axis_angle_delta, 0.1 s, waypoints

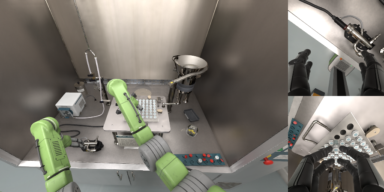R 603 48 292, 29 -31 -91, 70 71 -2, 16, tips 18 -15 147, 18 16 147, -18 10 145, -18 -11 145. L 407 435 142, 0 0 -100, 57 -82 0, 126, tips 18 74 147, 18 -74 147, -18 -74 147, -18 74 147. Base. Head 0 41. Camera 119 4 830, 75 0 -66, 0 -100 0

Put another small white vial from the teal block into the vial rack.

right position: 0.4 0.4 -1.6; rotation: 0.57 -0.72 0.39 1.1; gripper: 0.1; thumb: 0.0 0.3 -0.1; index: 0.0 -0.5 -0.1; middle: 0.0 0.0 0.0; ring: 0.0 0.1 0.1
left position: -0.1 -0.1 0.1; rotation: 0.18 0.46 -0.87 0.4
base: 0.0 0.0 0.0
head: 0.2 -0.1
